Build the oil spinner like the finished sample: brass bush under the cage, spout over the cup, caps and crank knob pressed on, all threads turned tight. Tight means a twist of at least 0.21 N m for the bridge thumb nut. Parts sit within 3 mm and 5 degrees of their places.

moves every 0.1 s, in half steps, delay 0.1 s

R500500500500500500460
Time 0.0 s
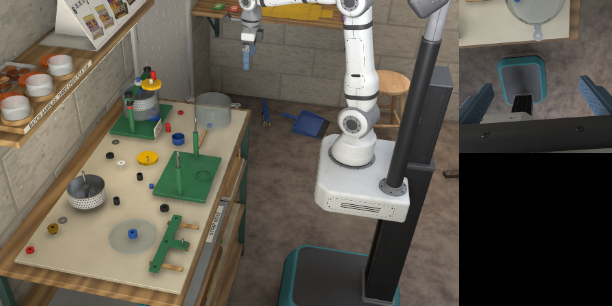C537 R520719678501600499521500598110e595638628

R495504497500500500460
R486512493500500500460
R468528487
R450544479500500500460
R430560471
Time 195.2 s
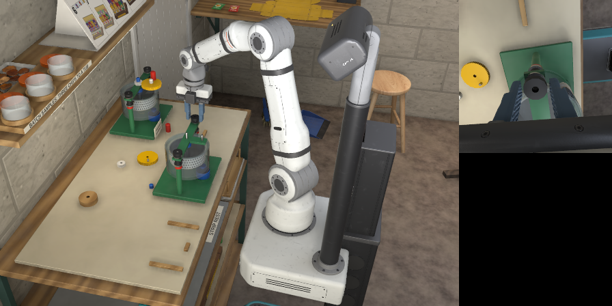C537 R473745621500600500598500483035e528641560

R502500499500372500500
R502500501499372498500
R501500502501372498500
R501500502501372498500
R500498500501370498500
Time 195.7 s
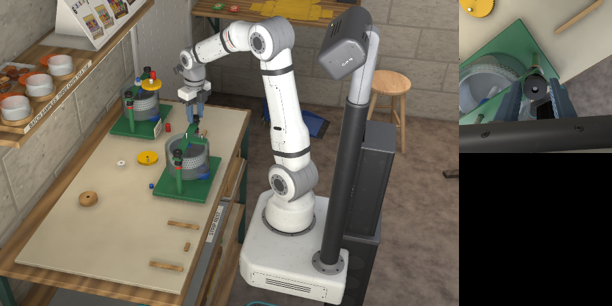C537 R473745621500600500559500581035e528641560

R501500502501370498500
R500500500502372499500
R500500500500372500500
R500498500499372498500
R499500502501372498500
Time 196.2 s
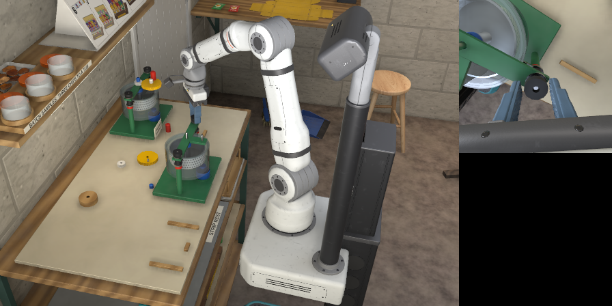C537 R473745621499600500453500588035e528641559

R498500501502372499500
R500500500502372499500
R500500500501370498500
R498500501501370498500
R498500501499380498500
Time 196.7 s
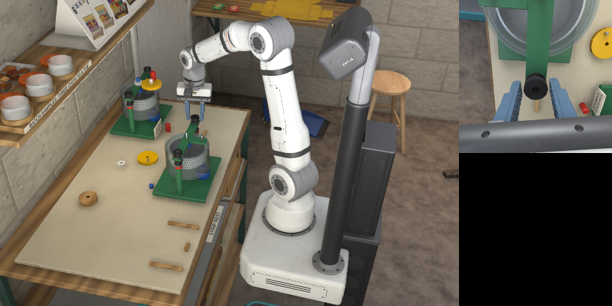C537 R473745621500600501400500496035e528641560

R500498500500422500500
R500498500500468500500
hold
R500500500500500500500
hold
hold
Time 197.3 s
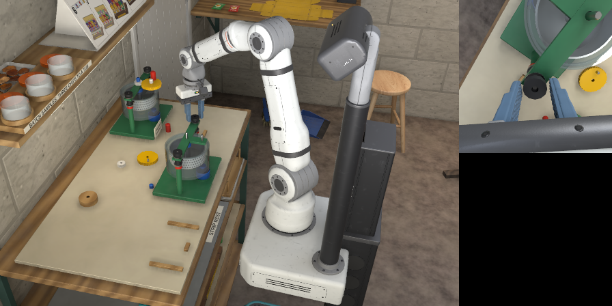C537 R473745621500600500412500452035e527641560

R502500499500550500489
R502500499501600502500
R502500499499626502500
R502500499499628502500
R502500499498628501500
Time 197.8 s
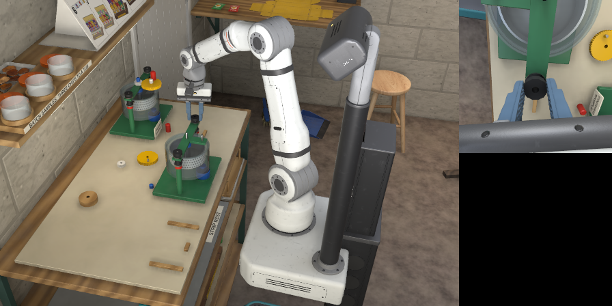C537 R473745621499600500401499515028e528641560

R502500499500628500496
R502500499499628502500
R502500499499630502500
R502500499499630502500
R502500499498628501500
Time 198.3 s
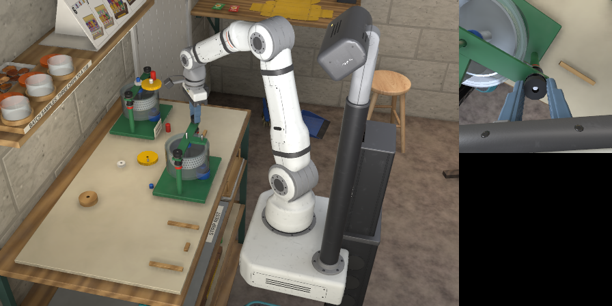C537 R473745621500600501470499596027e528641560

R501500498499628502500
R501500498499628502500
R501500498499630502500
R501500498498630501500
R501500498497628503500
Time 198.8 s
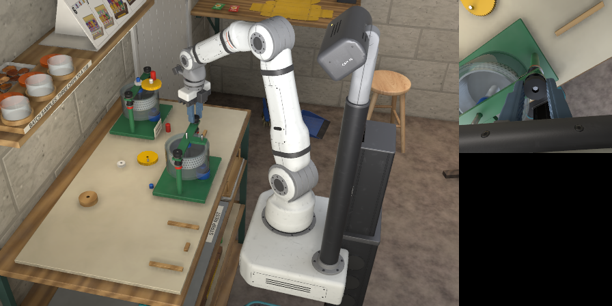C537 R473745621500600501573499568027e528641559

R499500498497628503500
R499500498499628502500
R499500498499630502500
R499500498499630502500
R499500498499628502500
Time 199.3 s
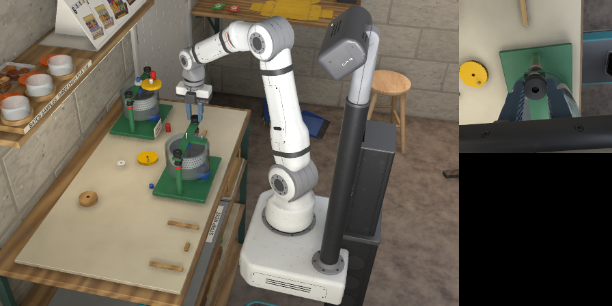C537 R473745621500600501593500464027e528641560

R499500498499628502500
R500500500499628502500
R500500500501630502500
R500500500501630502500
R500500500501628502500
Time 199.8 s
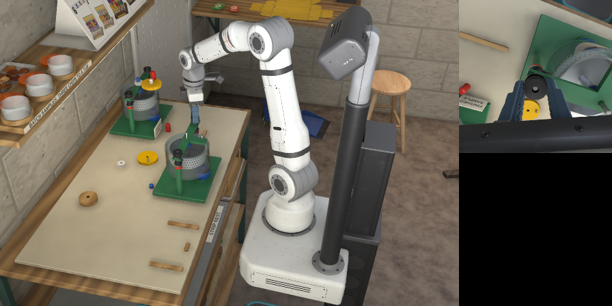C537 R473745621500600500509500400027e527641560

R500500500501620502500
R500500500501580502500
hold
hold
hold
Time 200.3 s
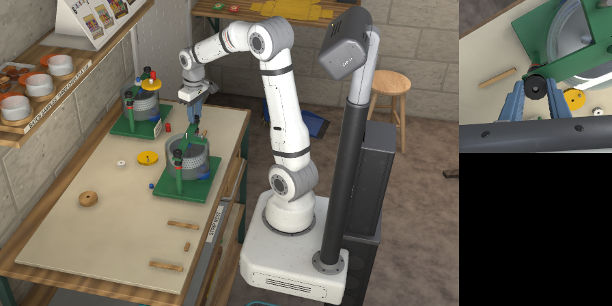C537 R473745621500600501443501417027e527641560

R499500498500450500510
R499500498500400500508
R499500498500374500500
R500500500500372500500
R500500500501372498500
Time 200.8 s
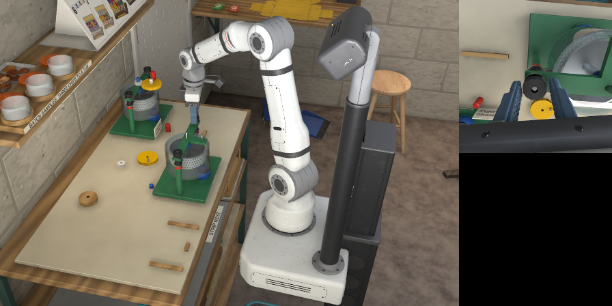C537 R473745621500600500505500400035e528641560

R500498500501372498500
R501498498501372498500
R502500499500372500500
R502500499499372498500
R502500499499372498500
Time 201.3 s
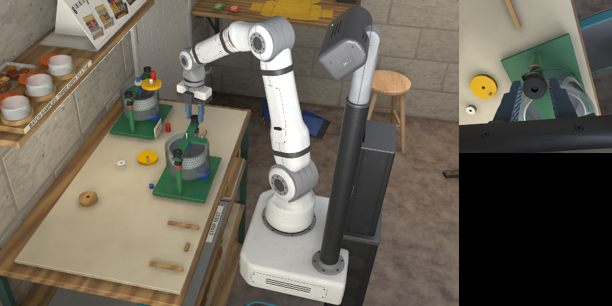C537 R473745620499600501592501461035e528641559

R500500500501370498500
R502500499502370499500
R501500502502372499500
R501500502499372498500
R501500502501372498500
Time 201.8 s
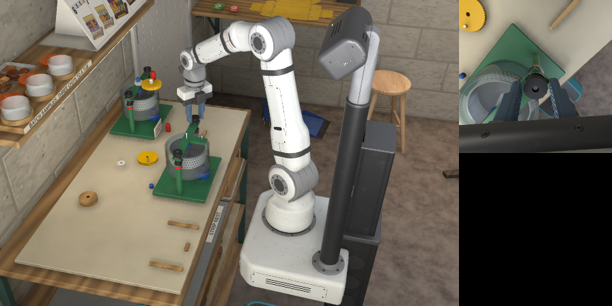C537 R473745621499600501575500566035e528641559

R501500502501372498500
R502498499501372498500
R501498502501372498500
R499500502499372498500
R500500500499372498500
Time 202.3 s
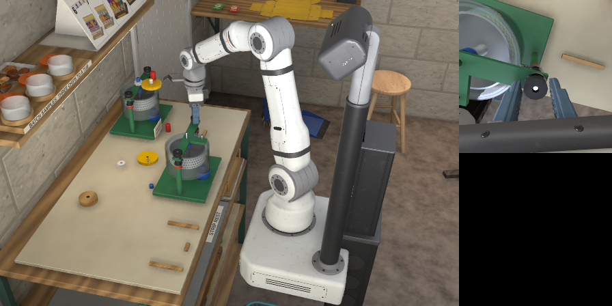C537 R473745621500600501474499597035e528641560

R500500500502370499500
R500500500502370499500
R500500500502372499500
R498500501501372498500
R498498501501372498500
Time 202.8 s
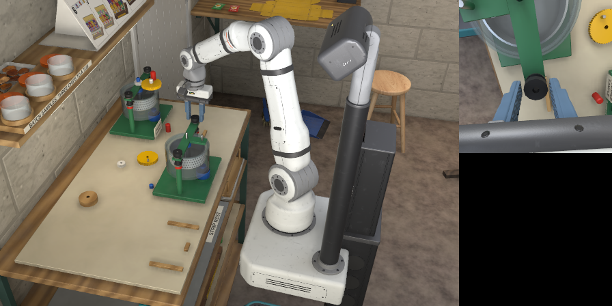C537 R473745621499600501402499519035e528641560

R498498501499380498500
R500500500500422500500
R500500500500466500500
hold
hold
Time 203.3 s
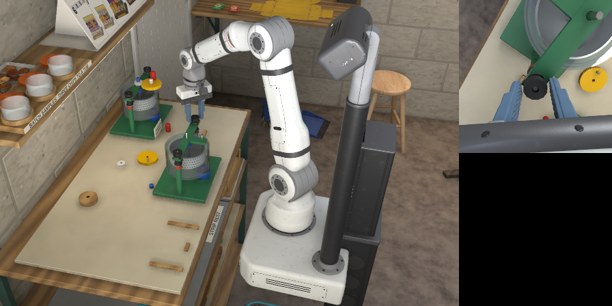C537 R473745621500600501412500452035e528641560

hold
R500500500500550500489
R502500499501600502500
R502500499499628502500
R502500499499628502500
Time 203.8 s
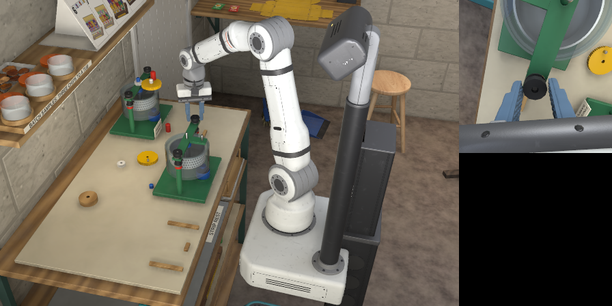C537 R473745621500600501400500493029e528641560

R502500499498628501500
R502500499498628501500
R502500499499630502495
R502500499501630502500
R502500499500630500500
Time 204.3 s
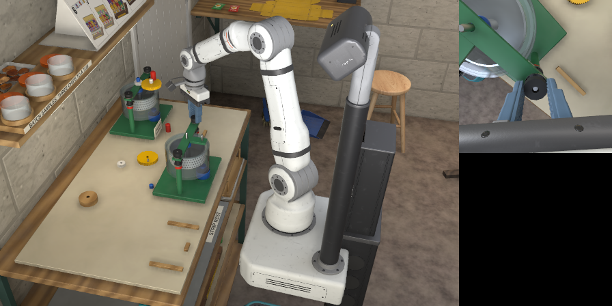C537 R473745621499600500450499587028e528641560

R502500499498628501500
R501500498499628502500
R501500498499628502500
R501500498499630502500
R501500498498630501500
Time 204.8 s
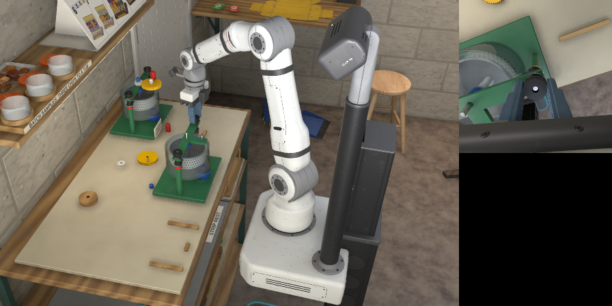C537 R473745621499600501556500583028e528641559

R499500498498628501500
R499500498499628502500
R499500498499630502500
R499500498499630502500
R500500500499628502500
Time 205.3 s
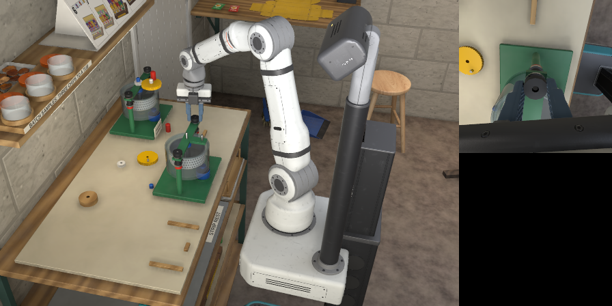C537 R473745620500600501599500485028e528641559

R500500500499628502500
R500500500499628502500
R500500500501630502500
R500500500500630500500
R500500500498630501500
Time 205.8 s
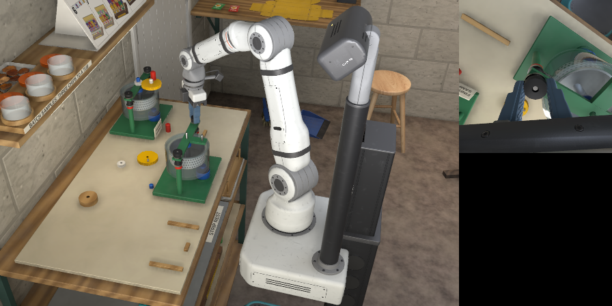C537 R473745621500600501530501404027e528641560

R500500500499628502500
R500500500499620502500
R500500500499578502500
R500500500498534501500
hold
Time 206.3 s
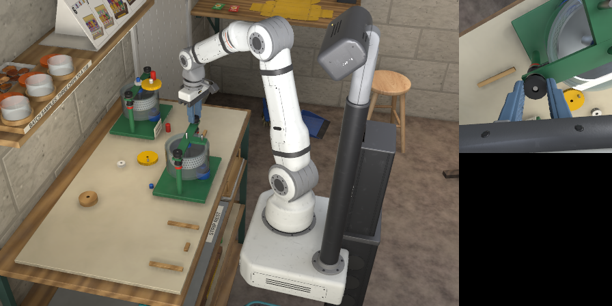C537 R473745621500600501444501417027e527642560

hold
R499500498500450500510
R499500498500400500508
R499500498500372500500
R499500498502372499500
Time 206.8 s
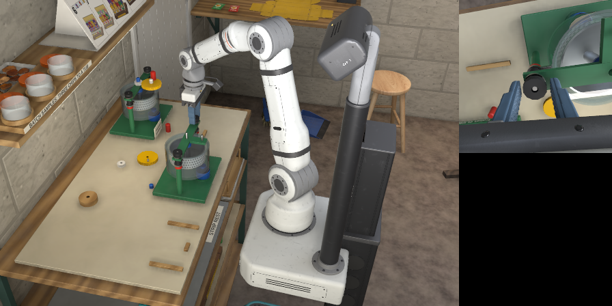C537 R473746621500600500482500402037e527642560

R501500498502372499500
R501500498501372498500
R502500499501372498500
R500500500499370498500
R502500499499370498500
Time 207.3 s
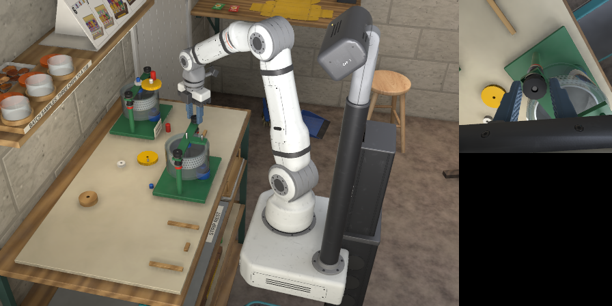C537 R473746620500600501581501441035e528641560

R502498501501372498500
R502500501502372499500
R500500500502372499500
R500500500499370498500
R501498502501370498500
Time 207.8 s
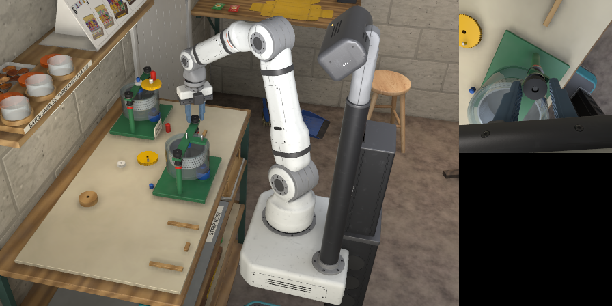C537 R473746620499600501588500547035e528641559

R501500502501372498500
R502500501501372498500
R500500500501372498500
R501500502501372498500
R500500500499372498500
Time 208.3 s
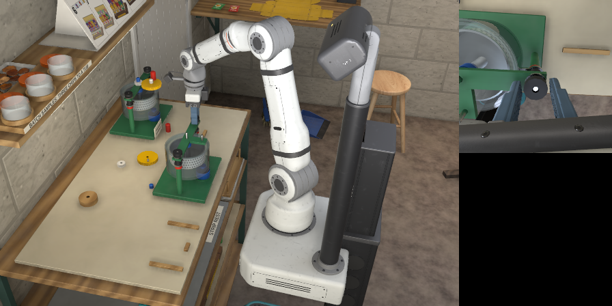C537 R473746621500600501496499600035e528641560

R501500502499370498500
R499500502502370499500
R498498501502372499500
R499498498502372499500
R498500501501372498500
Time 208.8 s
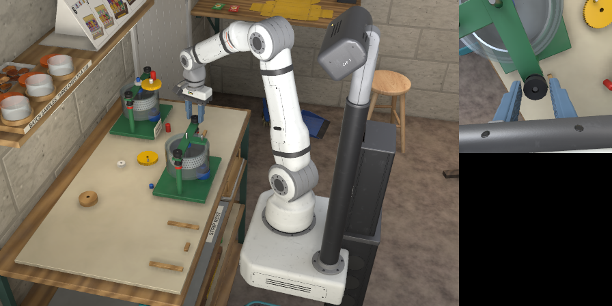C537 R473745621500600501408499540035e528641560

R498500501501372498500
R498500501499380498500
R500500500500420500500
R502500499500466500500
hold
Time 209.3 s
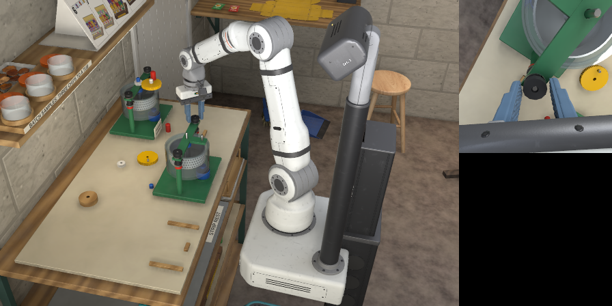C537 R473746621500600500412500453035e527642560

hold
hold
R500500500500550500489
R500500500501600502500
R500500500499626502500
R502500499499628502500
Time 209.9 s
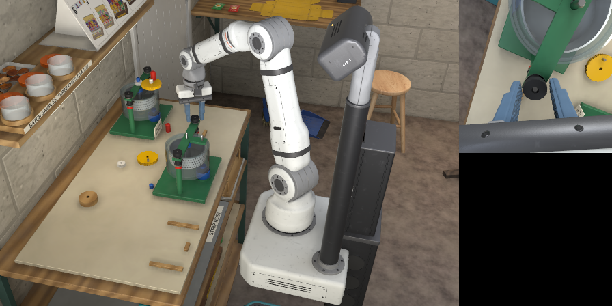C537 R473746621500600501402500482035e527642560

R500500500498628501500
R502500499499630502500
R502500499499630502494
R502500499499628502500
R502500499500628500500
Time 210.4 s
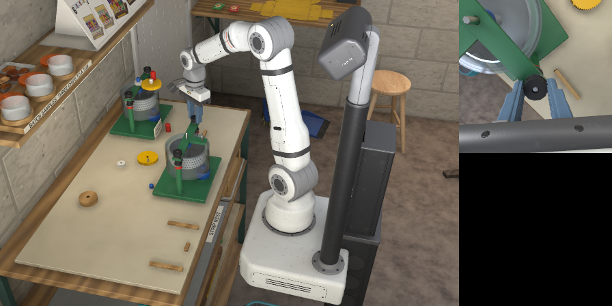C537 R473746621499600500441499581029e528641560

R502500499498628501500
R501500498498630501500
R501500498499630502500
R501500498499628502500
R501500498499628502500
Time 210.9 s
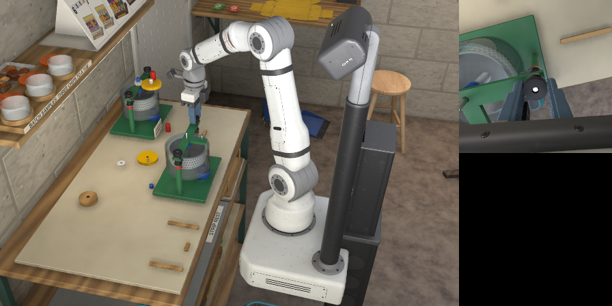C537 R473746621500600501547499588029e528641560

R499500498499628502500
R499500498499630502500
R499500498497630503500
R499500498497628503500
R499500498499628504500
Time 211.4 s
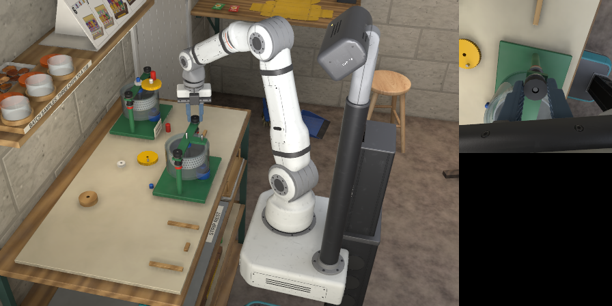C537 R473746621500600501600500496029e527641560

R499500498501628502500
R498500499501630502500
R498500499499630502500
R498500499499628504500
R498500501501628502500
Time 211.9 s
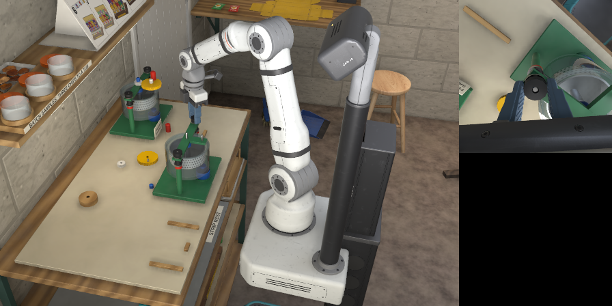C537 R473746621500600500540500408029e527642560

R498500501501628502500
R498500501499622502500
R498500501501580502500
hold
R498500499500506500500
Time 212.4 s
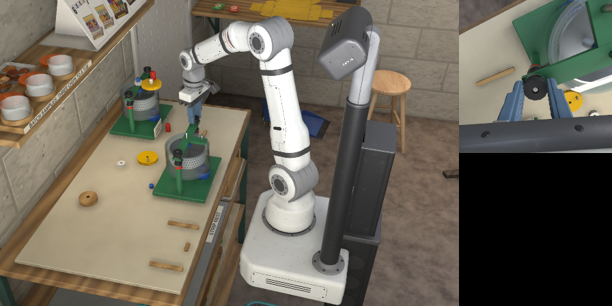C537 R473746621500600501445500417029e527642560

hold
hold
R500500500
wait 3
R498500499500450500510
R498500499500400500507
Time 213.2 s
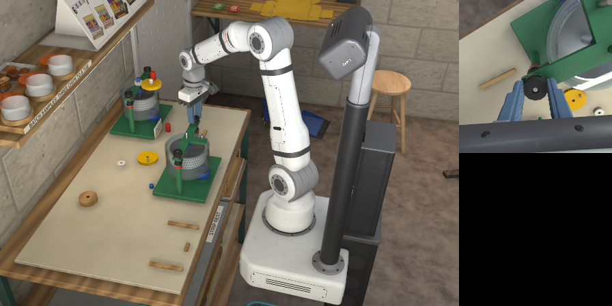C537 R473746621500600501443500418029e527642560

R499500498502372499500
R499500498501370498500
R501498498501370498500
R500498500499372498500
R500500500500372500500
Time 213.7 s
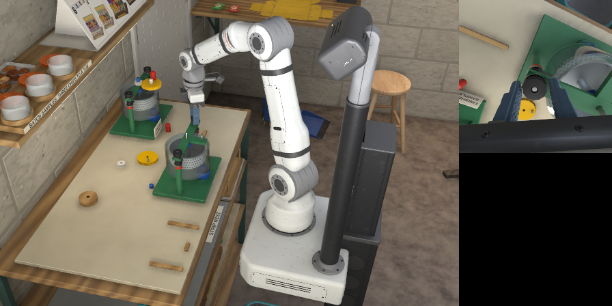C537 R473746621500600501537501407036e527642560

R502500499499372498500
R502500499501370498500
R502500499502370499500
R500500500502372499500
R502498499501372498500
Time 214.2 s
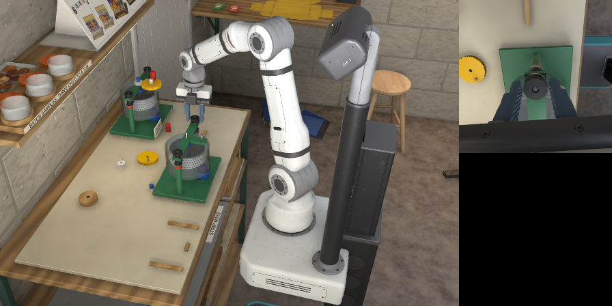C537 R473746620500600501600500494036e528641560

R500498500501372498500
R501500502499372498500
R501500502499372498500
R501500502501370498500
R500500500502370499500
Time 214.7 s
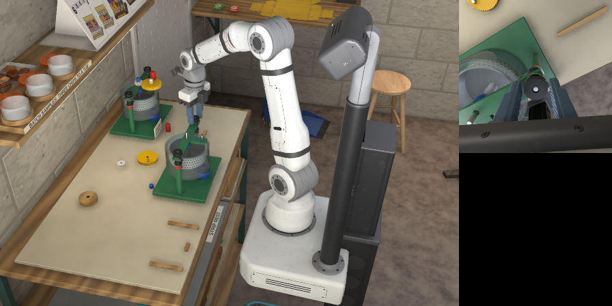C537 R473746621500600500550500587036e528641560

R500500500502372499500
R501500502501372498500
R501500502501372498500
R500500500501370498500
R500500500501372498500
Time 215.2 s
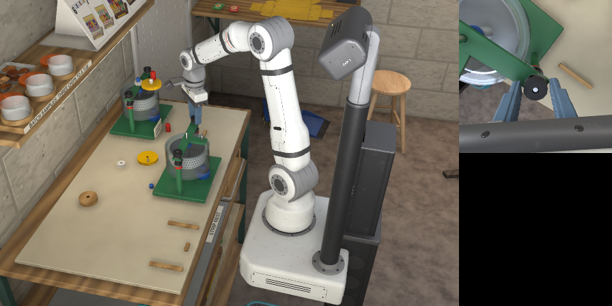C537 R473746621500600501444499583036e527642560

R498498501501372498500
R498500501499372498500
R498500501500370500500
R500500500500378500500
R500498500502420499500
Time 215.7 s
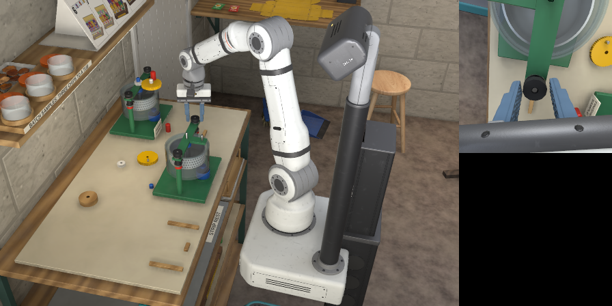C537 R473746621500600500401500485036e527642560

hold
R500500500
hold
hold
R500500500498538501485
R500500500498574501500
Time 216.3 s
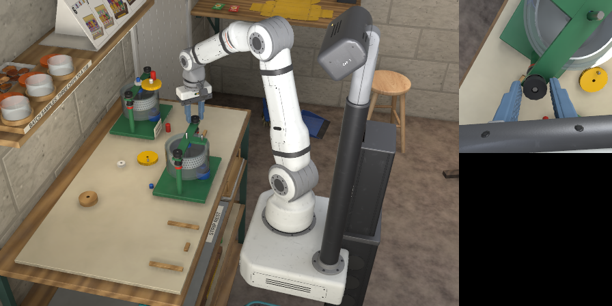C537 R473746621500600501412500452036e527642560

R502500499498594501500
R500500500501596502500
R500500500501596502500
R500500500499596502500
R500500500499596502500
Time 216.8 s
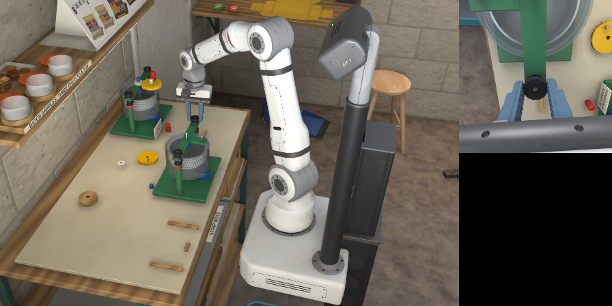C537 R473746621500600501403500524029e527642560

R500500500499598502500
R500500500501598502500
R500500500501596502500
R500500500501588502500
R500500500501580502500
